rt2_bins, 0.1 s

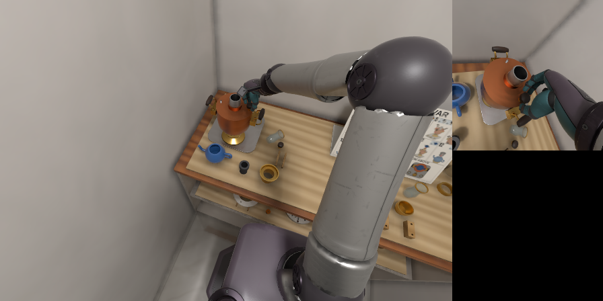R 568 290 259, 0 0 -100, 73 68 0, 29, tips 15 25 124, 24 69 125, 7 69 126, -10 40 66, -21 39 60. Base. Camera 6 179 857, 48 18 -86, 35 -94 0

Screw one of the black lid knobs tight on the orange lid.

0 128 128 128 128 128 128 205 128 128 128 128 128 128 128 128 128 128 128 128 128 128 128 128 128 128
